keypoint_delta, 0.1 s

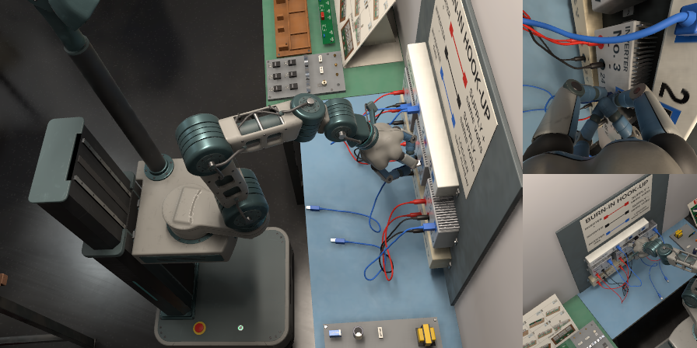R 177 1131 626, 62 78 -1, 55 -44 -71, 0, tips 0 -19 154, 4 0 148, 0 -12 135, -19 0 155. Base. Camera 1377, -14 87 48, 99 16 0

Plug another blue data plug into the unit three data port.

R505498501498501499498501499t501518490i492500493m500513511r521492487
